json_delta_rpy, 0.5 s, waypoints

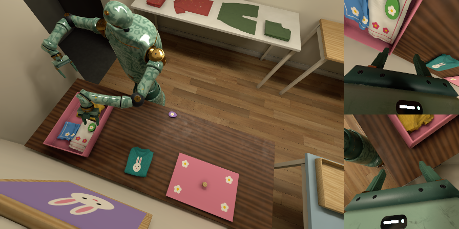R 449 -344 177, 12 44 -89, 99 -6 10, 90. L 642 120 193, 41 13 -90, -55 83 -13, 67. Base. Camera 652 730 1124, -37 -21 -90, -58 81 5

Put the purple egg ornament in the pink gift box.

{"right": {"position": {"x": 0.0, "y": 0.2, "z": 0.1}}, "left": {"position": {"x": -0.1, "y": 0.3, "z": -0.1}}, "base": {"forward": -26.6, "left": 118.0, "turn_left": 2.7}}
